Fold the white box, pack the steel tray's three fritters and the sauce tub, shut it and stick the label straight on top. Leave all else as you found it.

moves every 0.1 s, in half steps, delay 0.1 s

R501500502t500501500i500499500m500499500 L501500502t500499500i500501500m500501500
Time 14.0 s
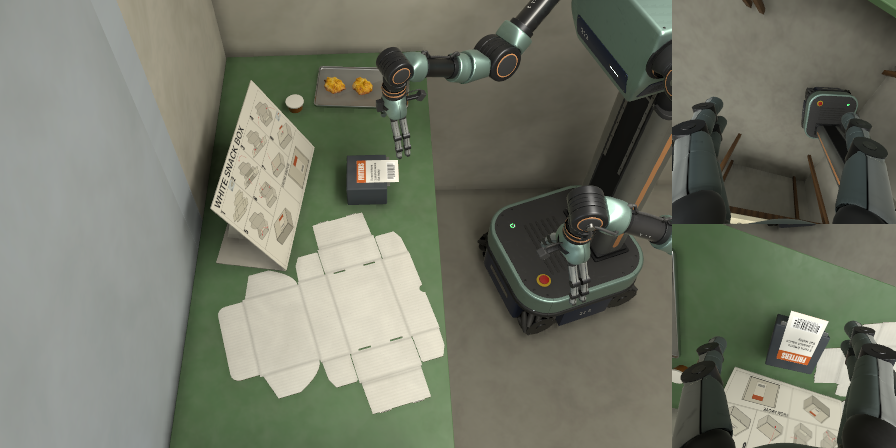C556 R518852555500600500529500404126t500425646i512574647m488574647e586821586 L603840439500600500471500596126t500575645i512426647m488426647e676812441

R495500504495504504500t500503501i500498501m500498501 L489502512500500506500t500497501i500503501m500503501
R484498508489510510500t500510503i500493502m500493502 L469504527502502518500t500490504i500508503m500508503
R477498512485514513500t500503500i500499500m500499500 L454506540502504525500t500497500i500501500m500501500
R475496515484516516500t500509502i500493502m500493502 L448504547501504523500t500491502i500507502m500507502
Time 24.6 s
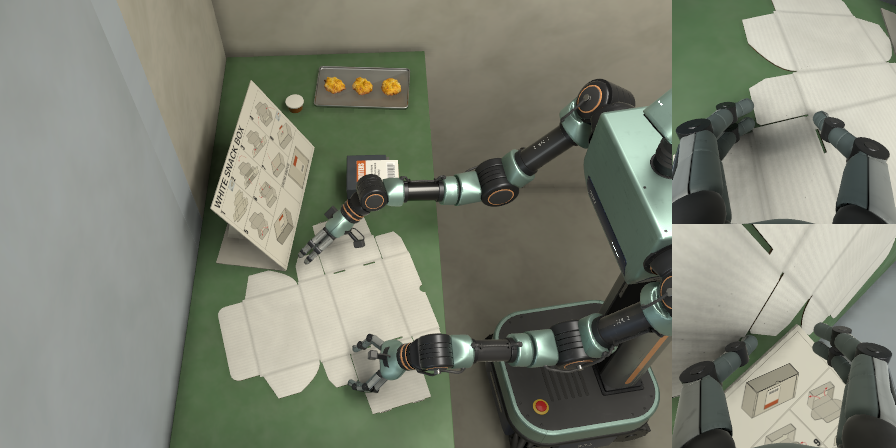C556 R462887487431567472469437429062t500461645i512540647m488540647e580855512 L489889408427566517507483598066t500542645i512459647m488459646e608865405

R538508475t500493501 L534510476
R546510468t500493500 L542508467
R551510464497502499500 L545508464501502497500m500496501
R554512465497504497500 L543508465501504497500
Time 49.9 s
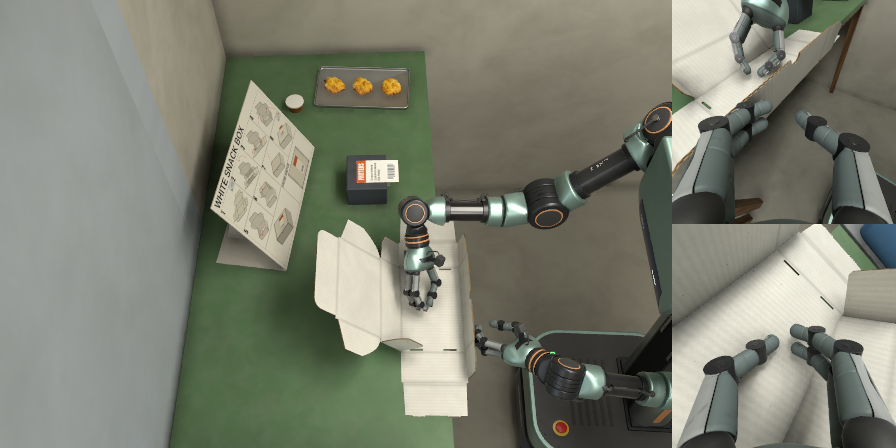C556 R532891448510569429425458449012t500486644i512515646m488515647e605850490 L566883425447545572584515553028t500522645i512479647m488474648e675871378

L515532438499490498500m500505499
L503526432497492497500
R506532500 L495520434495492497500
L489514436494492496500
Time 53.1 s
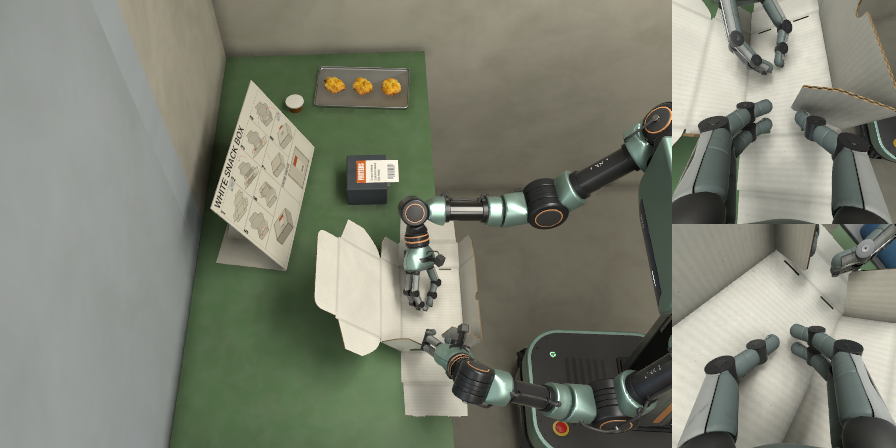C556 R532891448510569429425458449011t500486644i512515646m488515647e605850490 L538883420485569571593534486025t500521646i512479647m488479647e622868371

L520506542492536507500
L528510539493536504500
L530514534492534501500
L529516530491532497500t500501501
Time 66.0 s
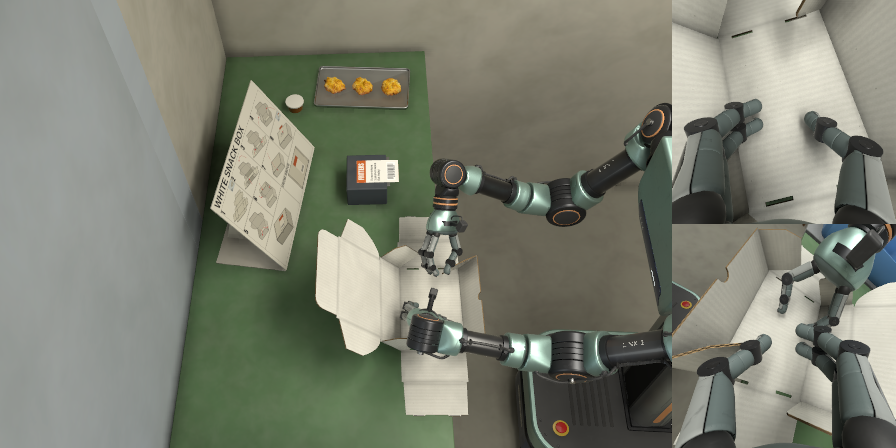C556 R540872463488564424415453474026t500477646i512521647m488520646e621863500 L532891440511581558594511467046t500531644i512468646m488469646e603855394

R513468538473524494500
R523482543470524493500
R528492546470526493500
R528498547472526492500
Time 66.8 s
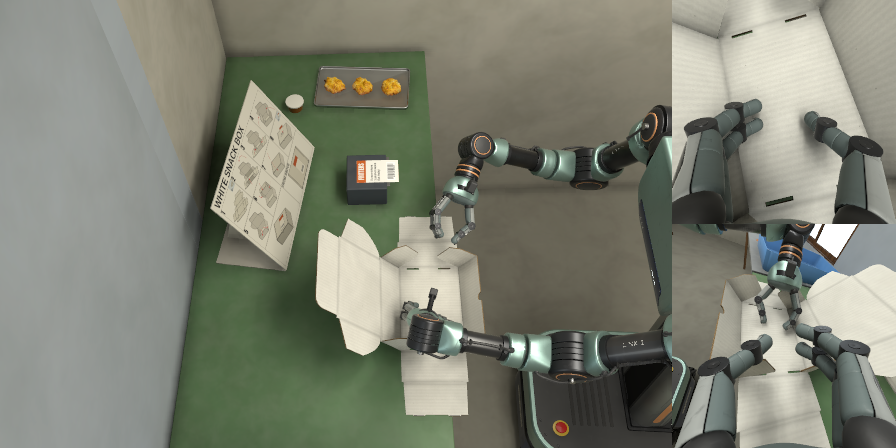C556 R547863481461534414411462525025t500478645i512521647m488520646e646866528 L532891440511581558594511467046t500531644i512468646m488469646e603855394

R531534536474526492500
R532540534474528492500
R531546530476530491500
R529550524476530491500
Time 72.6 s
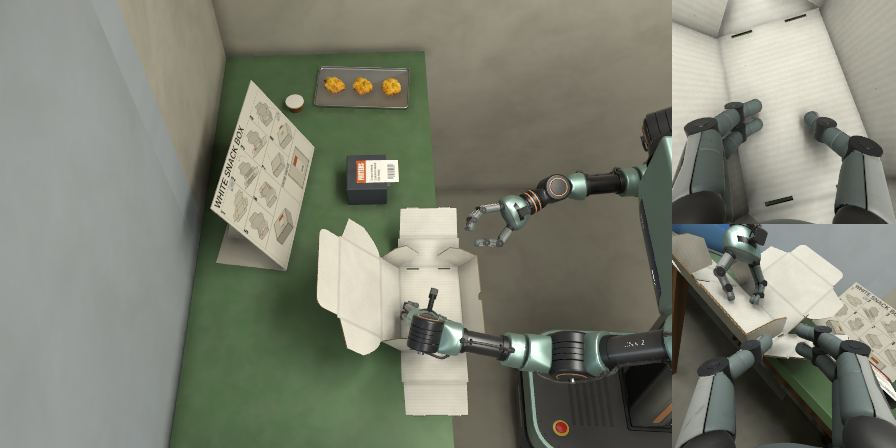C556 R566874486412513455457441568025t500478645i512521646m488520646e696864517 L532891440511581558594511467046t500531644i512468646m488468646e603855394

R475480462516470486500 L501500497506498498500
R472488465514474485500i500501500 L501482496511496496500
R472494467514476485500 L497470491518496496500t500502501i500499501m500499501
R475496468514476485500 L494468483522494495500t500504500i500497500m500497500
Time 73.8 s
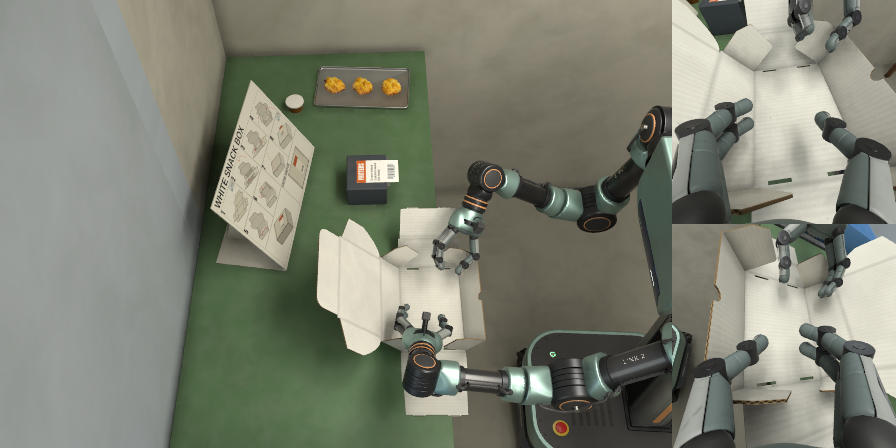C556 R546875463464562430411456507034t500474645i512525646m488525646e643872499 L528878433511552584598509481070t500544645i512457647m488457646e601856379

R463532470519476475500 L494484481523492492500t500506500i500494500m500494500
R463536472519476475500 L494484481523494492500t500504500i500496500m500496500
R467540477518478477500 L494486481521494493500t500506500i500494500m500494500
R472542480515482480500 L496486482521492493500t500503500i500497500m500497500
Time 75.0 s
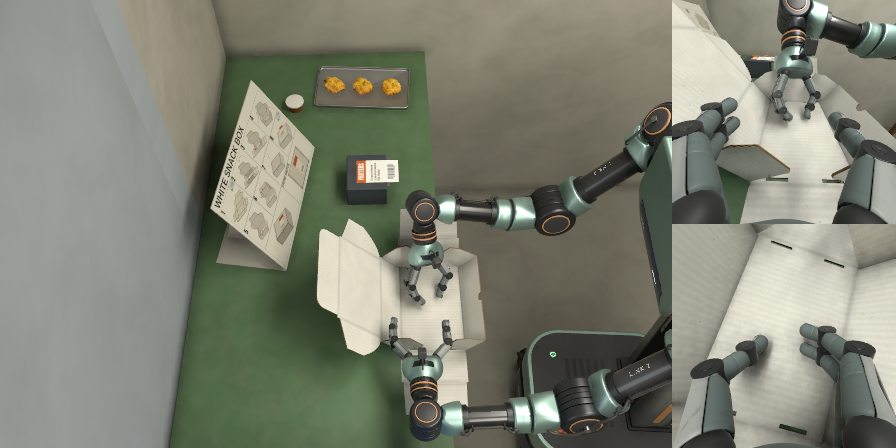C556 R535891454507581441405487471035t500474644i512525646m488525646e609853487 L525872424504514599600501496101t500560646i512441647m488441647e602856368

Rt500510498i500492498m500492499 L523506501499500496500t500507500i500493500m500493500
L522506501499500496500t500503500i500497500m500497500
Ri500498499 L520508502t500506500i500494500m500493500
Rt500492502i500507502m500503502 L524508503501500496500t500503500i500497500m500497500
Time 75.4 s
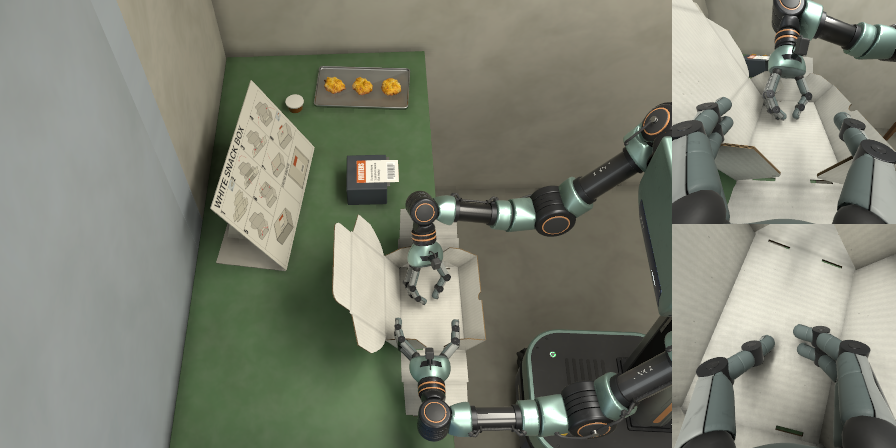C556 R534891453505581441405485471021t500482643i512518645m488522644e609854487 L530873424503514599600499497115t500566646i512435647m488433646e606859367

Rt500491503m500505503 L526508502500500494500t500506500i500494500m500494500
Rt500491503m500505503 L526508502t500503500i500497500m500497500
Rt500490503m500506503 L526510502500500494500t500505500i500495500m500495500
R506524506t500489503m500506503 L526512502500500494500
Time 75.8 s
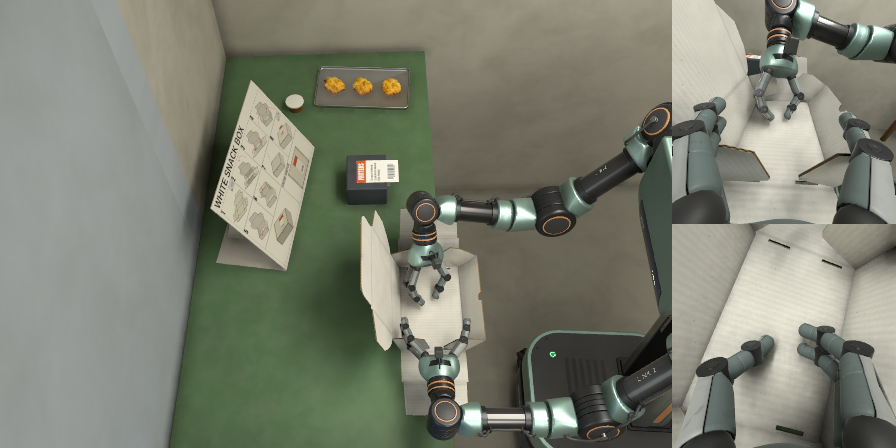C556 R534891453505581441405485471026t500480643i512524647m488522645e610854487 L535873424503514599600498497126t500572646i512429647m488425646e612863366

Rt500488503m500507503 L523516499501500502500
Rt500487504m500507504 L516520499501502510500
Rt500486504m500508504 L508516499m500502501
Rt500486504 L503512501
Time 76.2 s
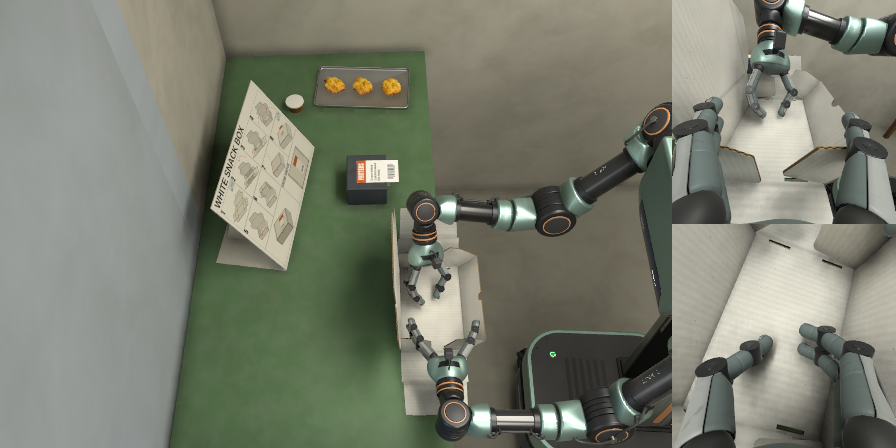C556 R534891453505581441405485471028t500479644i512525647m488523646e610854487 L540875424503514599600503496126t500575645i512426647m488422646e617865365

Rt500485503m500509503 L501510502499500498500m500503501
Rt500485503m500510503 Lm500503501
Rt500484503m500511503
Rt500484503 Lt500495500i500505500m500506500
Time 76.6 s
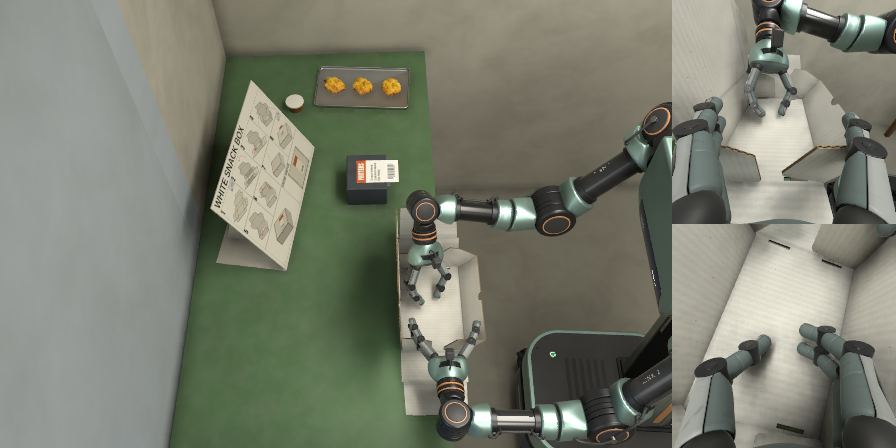C556 R534891454505581441405485471029t500477645i512525647m488522646e609854487 L540875424503514599600503496126t500575645i512426647m488425647e617865365

Rt500483503m500512503 L496510501500500500500t500488500i500512500m500513500
Rt500483503m500513502 L494510502t500488500
Rt500483503 L494510502501502502500t500490499i500510499m500510499
Rt500483503m500511502 L494510502t500493500i500510500m500511500
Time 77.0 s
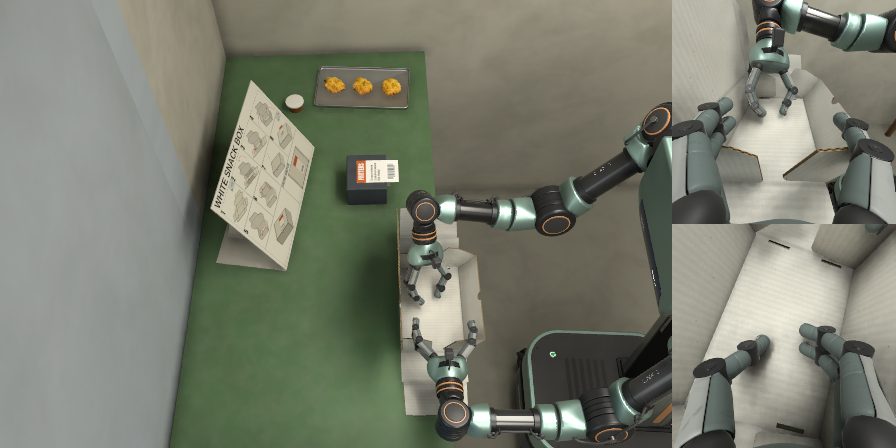C556 R534891454505581441405486472033t500476645i512525647m488527647e609854487 L539875424503514599600503496109t500564646i512437647m488438647e616865365

Rt500482503 L494510502501500502500t500494500i500511500m500511500
Rm500503500 L495510504501500502500t500494500i500511500m500512500
Rm500502500 L497512503501500504500t500493500i500511500m500512500
Rt500482503m500501500 L497512503t500492500i500511500m500512500
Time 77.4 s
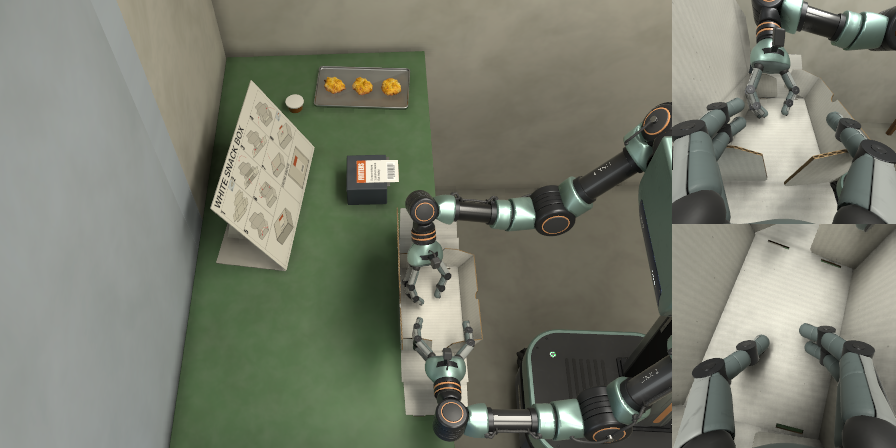C556 R534891453506581441405486472036t500475645i512525647m488532648e609854487 L538875424504514599600505496089t500556645i512451647m488450647e615865366

Rm500498500 L496512501501500504500t500492500i500511500m500512500
Rm500497500 L496512501t500491500i500512500m500512500
Rm500496500 L497512503499500504500t500491500i500512500m500512500
Rm500495499 L497512503t500491500i500512500m500512500
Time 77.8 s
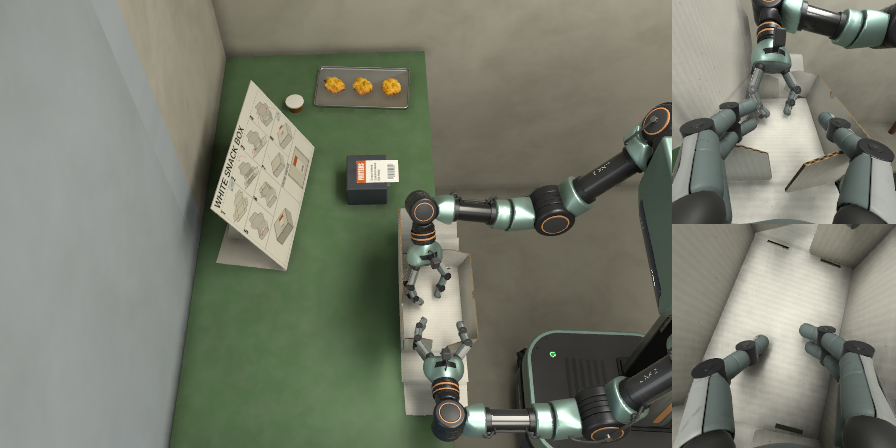C556 R534891453506581441405486472037t500474645i512525647m488532648e609853487 L537875424503514599600506496065t500546645i512464647m488463647e614864366

Rt500483504m500494499 L497512503501500504500t500491500i500513500m500512500
Rm500493499 L497512503502502506500t500488500i500513500m500512500
Rt500484504m500494499 L497512503t500488500i500513500m500512500
L497512503501500504500t500488500i500506500m500511500
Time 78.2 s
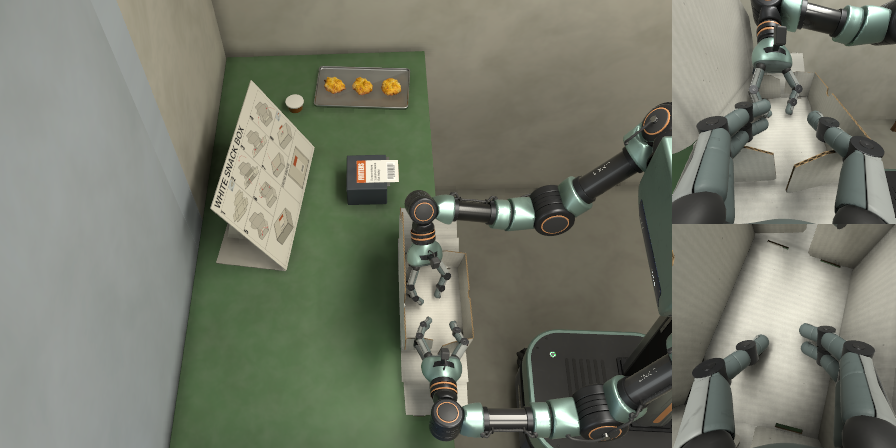C556 R534891454506581441405487472034t500474645i512525647m488526647e609853487 L536876425504514599599509495038t500533645i512479647m488477647e613864366

Rm500497499 L497512503501500504500t500488500i500505499m500506499
Rt500484503m500500499 L498512501499500504500t500488500m500505499
Rm500501500 L496510501t500496498i500506498m500506498
Rm500502501 L496510501501500502500t500488495i500513496m500514496
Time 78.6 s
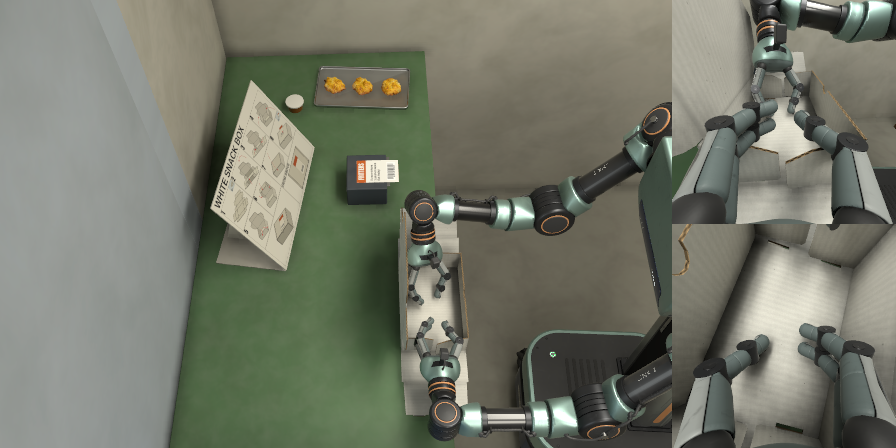C556 R534891454506581441405487472032t500475645i512525647m488523646e609853488 L536876425504514599599511495019t500520645i512485647m488483646e612863367

L497510503501500502500t500480490i500518492m500520492
L497512503501500502500
Rm500501500 Lt500491496i500506497m500509496
L500510500t500499501i500500501m500501500
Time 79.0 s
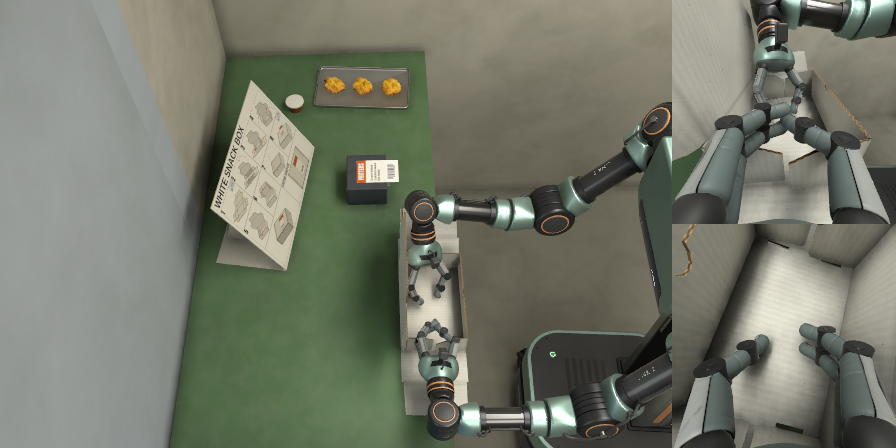C556 R534891454506581441405487472033t500475645i512525647m488525647e609853488 L535876425503514599599514495000t500505639i512498641m488497642e612863367

Lt500503503i500497502m500498502
Rt500484502 Lt500505503i500495502m500496502
Lt500506503i500494502m500495502
R508524504500502500500 Lt500506503i500494502m500495502
R510506505499506503500 Lt500506502i500495502m500495502
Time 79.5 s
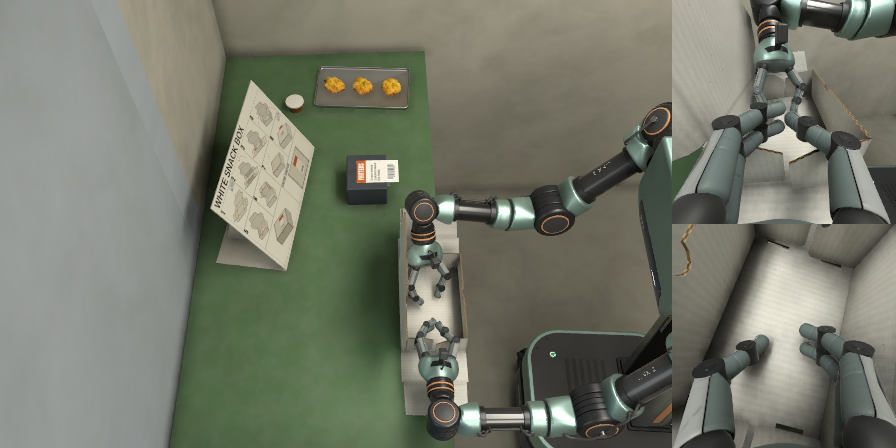C556 R534891453506581441405487472033t500475645i512525647m488525646e609853488 L535876425503514599599514495000t500510643i512493644m488493644e612863367

R509484510496510506500t500485503 Lt500505502
R509458522487518511500 Lt500505501i500497501m500495501
R509438535480526515500t500503500
R517438545478528518500t500511499
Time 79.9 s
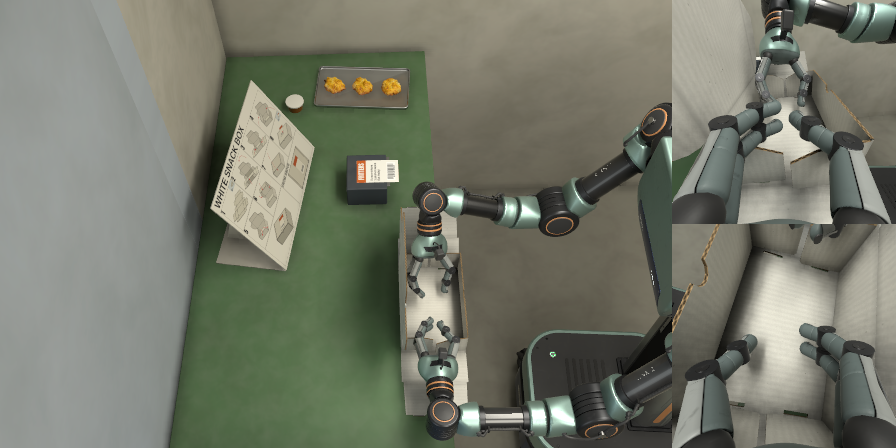C556 R535885457496577436403481483047t500461647i512525647m488525647e613857489 L534876425503514599599514495008t500514644i512489646m488491645e612863367

R523448543478526518500t500512498 Lt500501500i500501500m500498501
R527454544477528518500 Lt500497499i500503499m500501500
R531460542476526516500t500502499i500502500m500502500 Lt500494498i500505498m500503499
R537468541477524518500 Lt500496498
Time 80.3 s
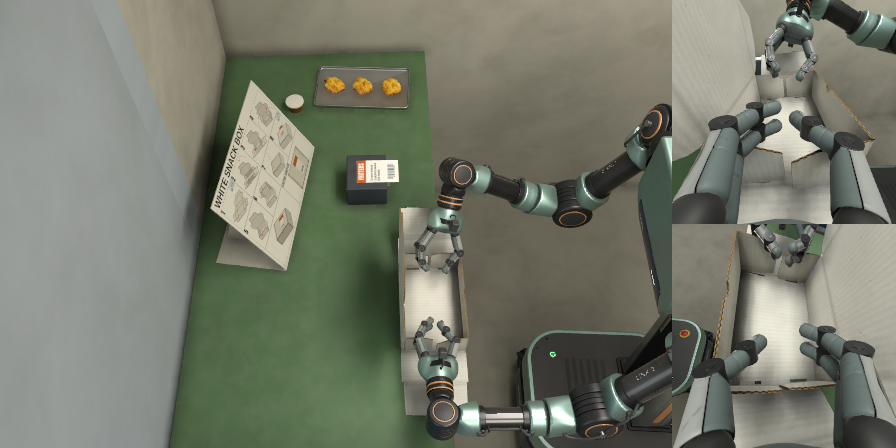C556 R539873466473564428406467506035t500473646i512525647m488526647e626866500 L534876425503514599599514495006t500513644i512490645m488491645e611863367

R540476539477526520500i500502500 Lt500499500i500501500m500501500
R542482539479526520500 Lt500503501i500499501m500497501
R541488535481522519500 Lt500504502i500497501
R538494532483520518500 Lt500504502m500496502
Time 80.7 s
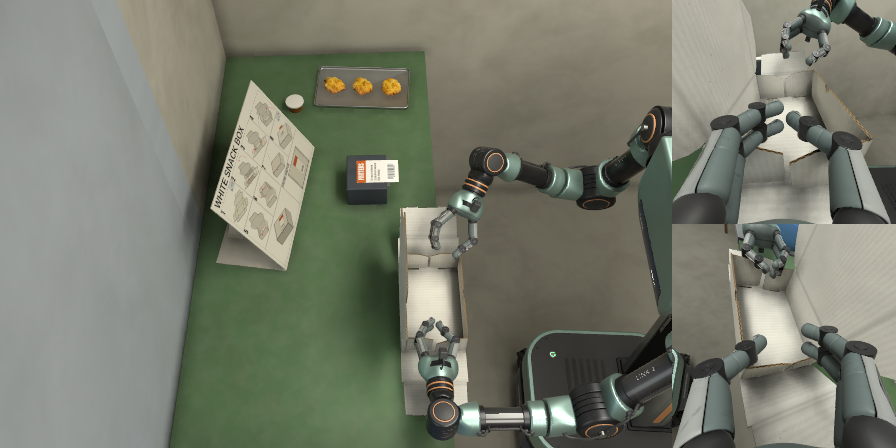C556 R547867474452548427414457529038t500472645i512527647m488527647e646870515 L534876425503514599599514495003t500511643i512491645m488492644e612863367

R539500529483520518500 Lt500504502i500497501m500496502
R539504527485520518500 Lt500504501m500496501
R536508526487520517500 Li500498501
R535514524487520517500 Lt500503501m500497501
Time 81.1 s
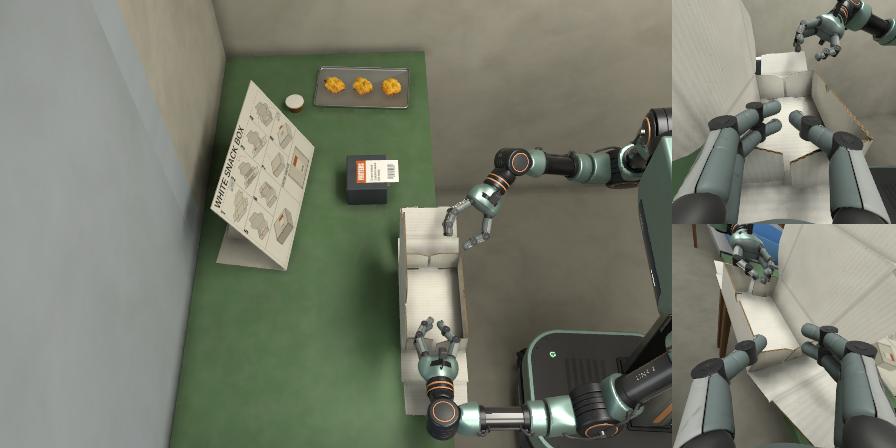C556 R554866480438534430424452544038t500472645i512527647m488527647e666868527 L534876425503514599599514495008t500514645i512489646m488491646e611863367

R535520524489522516500t500497500i500503500m500503500 Lm500497501
R533526523491524518500 Lt500501500m500498501
R531532523491524518500t500497500 Lt500501500
R526534521492524515500 Lt500502500m500498500
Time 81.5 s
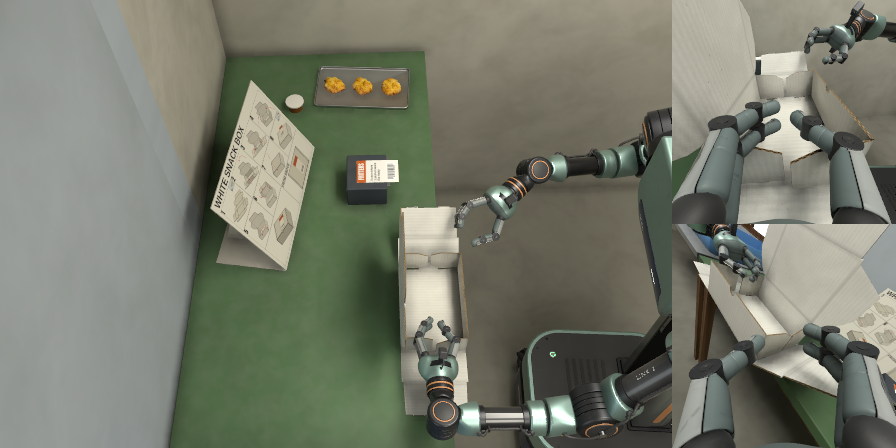C556 R562870486422519440441447561043t500470645i512529647m488530647e684863531 L534876425503514599599513495010t500515645i512488646m488490646e611863367

R519534519496524512500
R511534515497522511500
R504534513499520511500 Lt500501500i500501499m500499500
R498534513499520509500 Lt500498499i500502499m500501500
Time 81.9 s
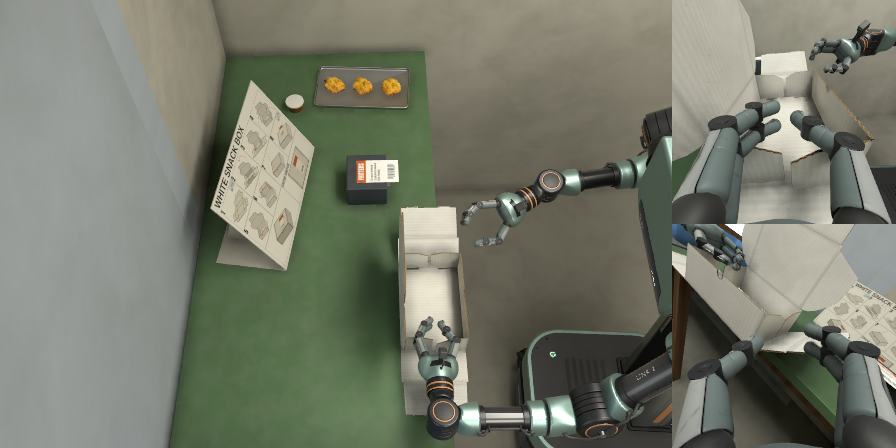C556 R565877490412509454457445571044t500469645i512530647m488530647e694862524 L534876425503514599599513495010t500516645i512488646m488490645e611863367

R494532513500520506500 Lt500497499i500503499
R492534513500520506500 Lt500497499i500503499m500501500
R489534512502520506500
R487532511502518506500 Lt500501500i500500499m500499500
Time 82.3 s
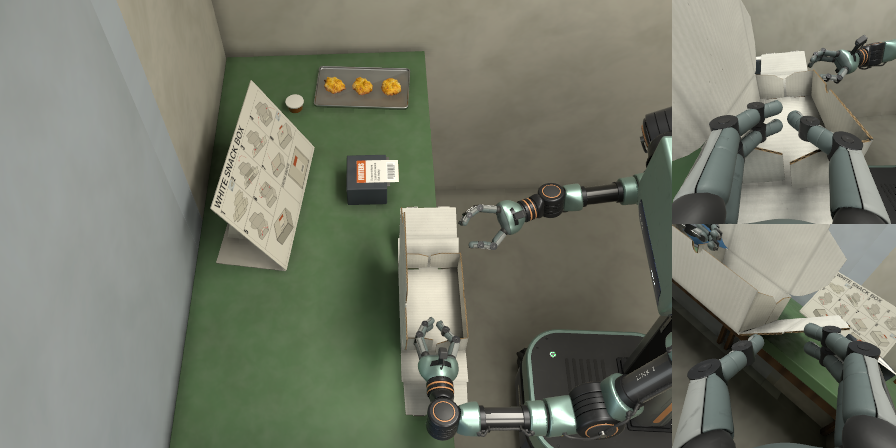C556 R564883493406504467471443577044t500469645i512530647m488530647e696865513 L534876425503514599599513495004t500512643i512491645m488492645e611863367

R487528511502516506500 Lt500503501i500498501m500497501
R492518507501510504500 Lt500504501
R497508503 Li500498501m500497501
Lt500503501
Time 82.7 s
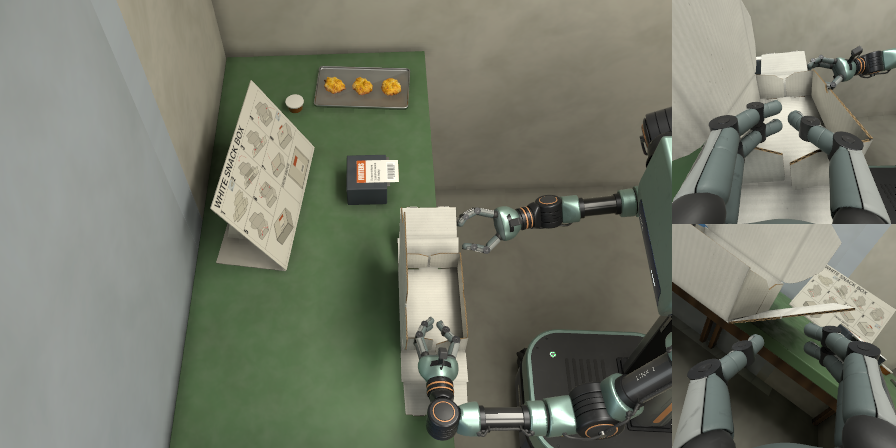C556 R561888495403501476480442579044t500469645i512530647m488530647e695867506 L534876425503514599599513495006t500513644i512489646m488491645e611863367

hold
hold
Lt500501500
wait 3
R482502497496504506500 Lt500501500i500501499m500499500
R465504495492508513500t500501500i500499500m500499500
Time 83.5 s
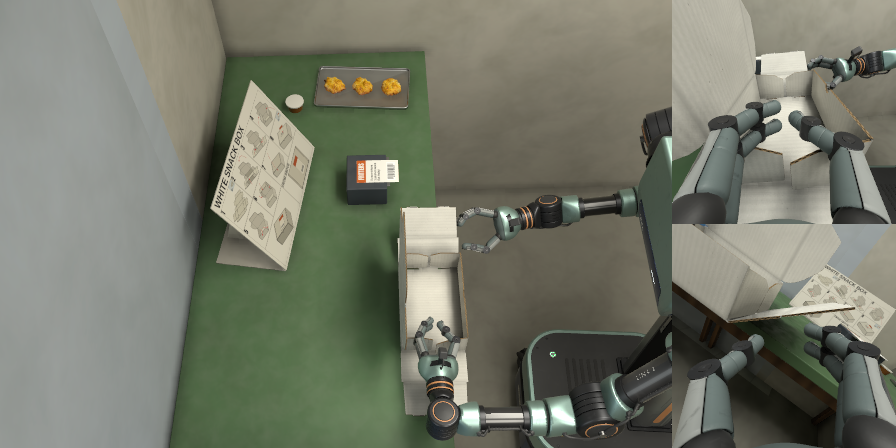C556 R561888496403501476480441579044t500469645i512530647m488530647e695867506 L534876425503514599599513495007t500514644i512489646m488491645e611863367

R451504493491508518500t500504499i500497499m500497499 Li500501500
R451504493497506518500t500501500i500499500m500499500 Lt500499500i500501500m500499500
R461496490513502515500 Lt500498500i500502500m500501500
R475486483529500511500
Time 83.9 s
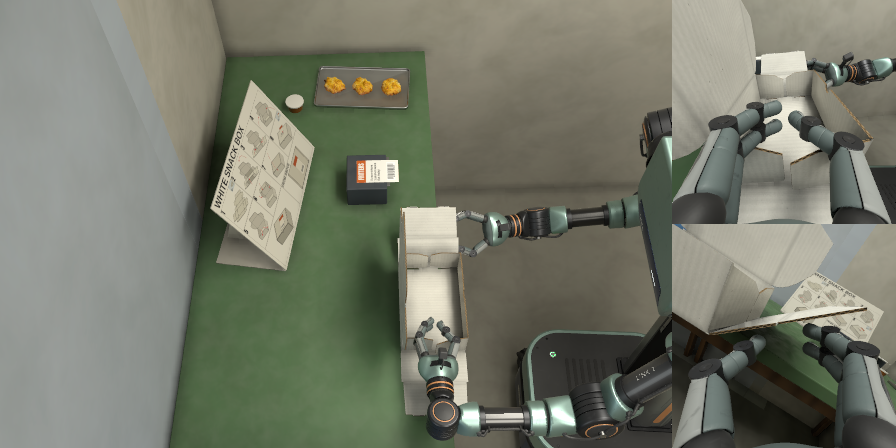C556 R553888494402489481490443582041t500471645i512528646m488529646e685871499 L534876425503514599599513495006t500513643i512490645m488491645e611863367

R485478475537498511500 Lt500501500i500501500m500499500
R491474472539496510500 Lt500503501i500499501m500497501
R492474475539494508500 Lt500504501i500498501
R494478481539494508500t500498500i500502500m500502500 Lt500504501i500497500m500496501
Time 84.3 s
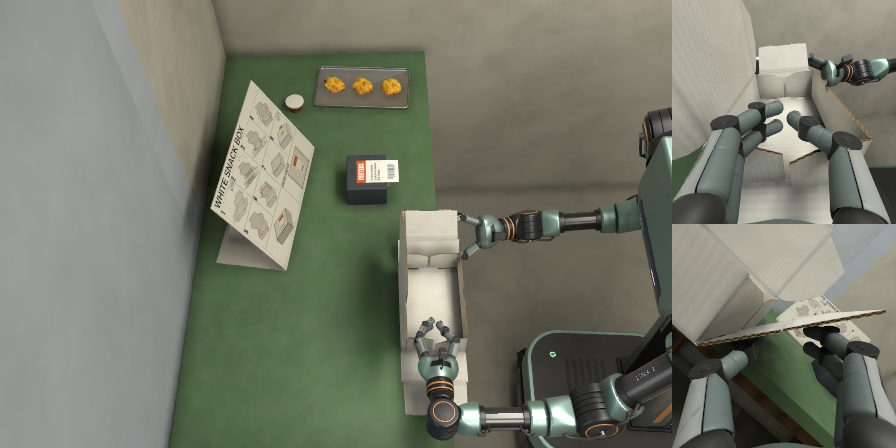C556 R549884491403486478495427569042t500470645i512529647m488529647e682872497 L534876425503514599599514495003t500512643i512491645m488492645e612863367

R492480484537494509500 Lt500504501i500497500
R492480484538492506500t500495500i500504500m500504500
R492482484538490506500t500495500 Lt500501500i500500501m500498500
R492484484536490507500t500494500i500504500m500504500 Lt500498499i500503499m500501500
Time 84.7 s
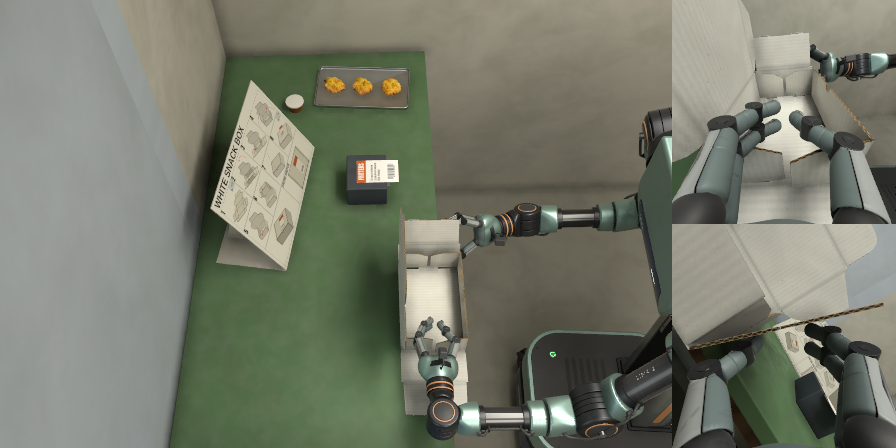C556 R547879486406489469497409542046t500468645i512531647m488531647e680873497 L534876425503514599599513495009t500514644i512488646m488490645e611863367

R492484482536490507500t500494500i500504500m500504500 Lt500496499i500504499m500502500
R492482482535488505500t500494500i500505500m500504500
R491484484537486504500t500494500i500505500m500503500 Lt500499500
R491486486537486503500i500504500 Lt500503501i500499500m500499500
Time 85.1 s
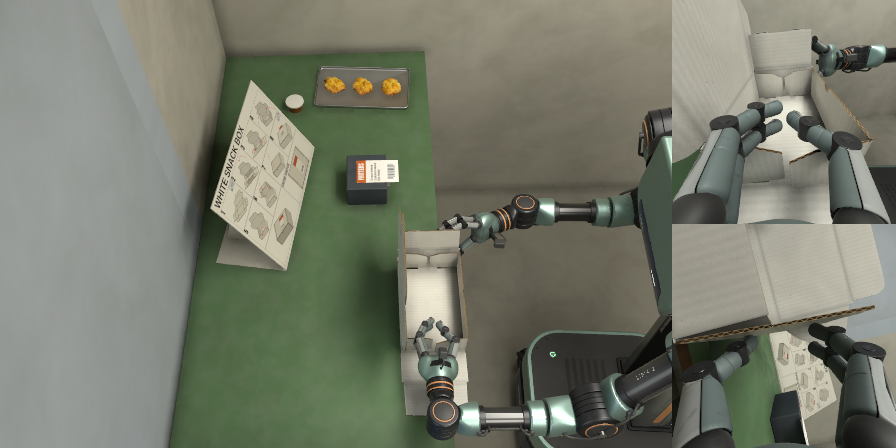C556 R546875482409494459500401516057t500461645i512535647m488536647e678873500 L534876425503514599599514495003t500511643i512491645m488491645e611863367

R491490486536484501500i500503500 Lt500504501i500498500m500498500
R490492489533482498500i500506500m500504500 Lt500505502i500497501m500497501
R491494490532480496500 Lm500497501
R491494490534480495500t500501500i500504500 Lt500503501m500498501
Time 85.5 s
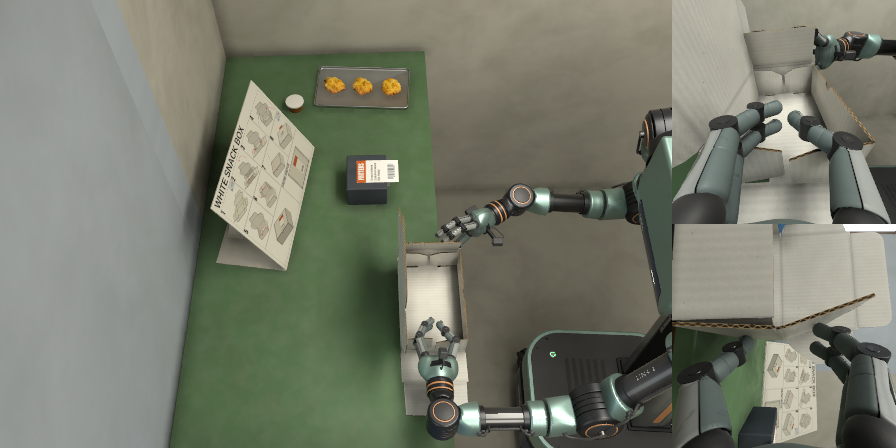C556 R544872479414505449500401490065t500457645i512540646m488538647e673873505 L534876425503514599599514495006t500513644i512490645m488490645e611863367

R491498490534480493500
R490498489533480491500 Lt500502500i500499500
R490500489532480489500 Lt500503500m500498500
R490502489532480489500i500500501
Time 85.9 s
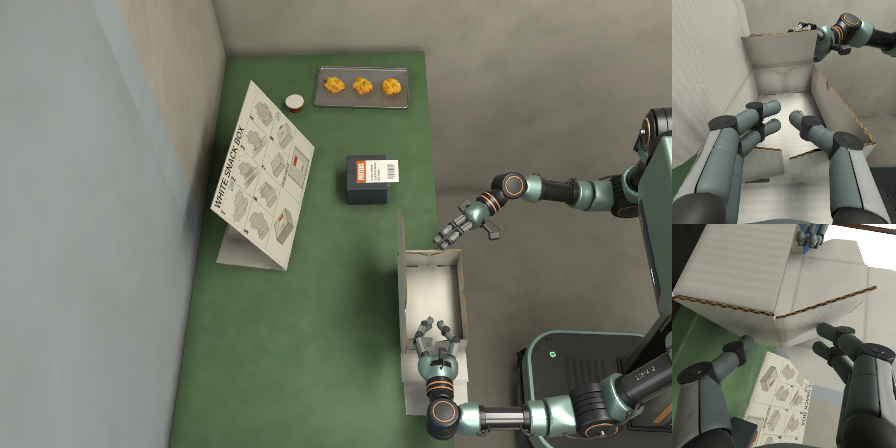C556 R542872477423523440499406466067t500458645i512543646m488540646e665873509 L534876425503514599599514495009t500514644i512488646m488489646e611863367

R490504489534480487500i500499501 Lt500501500i500501500m500499500
R490504489533480485500 Lt500498499i500503499m500501500
R490504489531480486500i500498500 Lt500495498i500505498m500503499
R490508489530482484500
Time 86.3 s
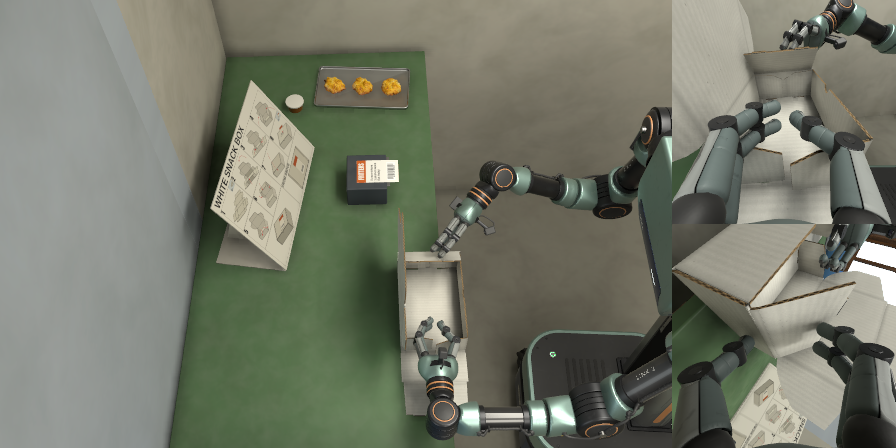C556 R541872475433541438498415447067t500458645i512544647m488541646e653873509 L534876425503514599599514495009t500515644i512488646m488490645e611863367

R488508489532482481500i500497500 Lt500498500m500501500
R488510489532482481500 Lt500501500i500499500
R488512489531482479500 Lt500503501i500498501m500499500
R489516491529484478500i500497500 Lt500504501i500497501m500498500
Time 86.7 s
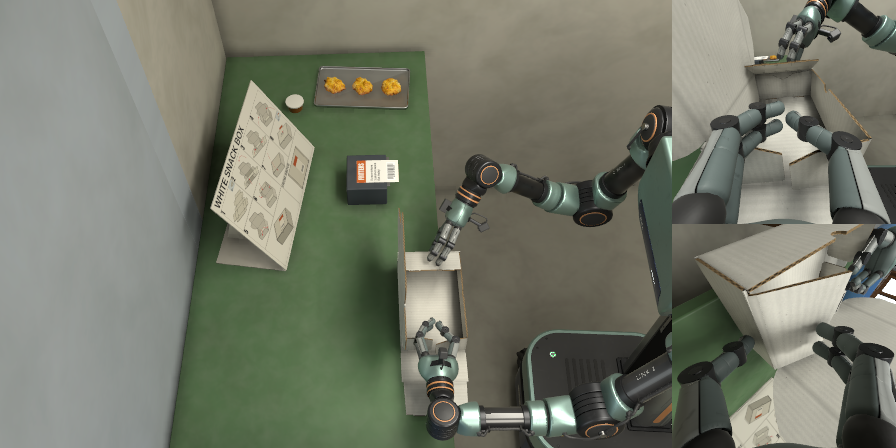C556 R538874473450564442497432427067t500458645i512543647m488541646e639871502 L534876425503514599599514495002t500511643i512492644m488492645e612863367

R487518492529486478500i500496500 Lt500504502m500497501
R485522494530486475500t500502500i500495500m500498500 Lt500503501m500498501
R487522494530488475500t500505500i500496500m500496500 Lt500500501i500501500m500500501
R488524496529490478500t500507500i500495500m500495500 Lt500499500i500501500
